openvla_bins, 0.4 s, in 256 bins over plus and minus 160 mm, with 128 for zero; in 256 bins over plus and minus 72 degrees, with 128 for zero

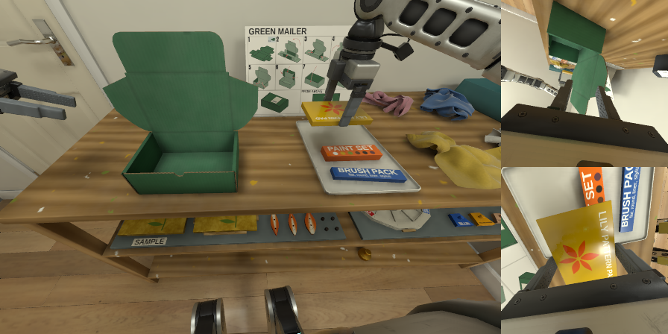R 224 -151 441, 0 69 73, 4 73 -69, 105. L -374 -120 331, 86 8 51, -32 -68 66, 44. Base. Head -8 46. Camera 1144, 0 -69 -72

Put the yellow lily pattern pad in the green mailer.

70 176 83 128 129 128 226 128 128 128 128 128 128 102 128 128 128 128 128
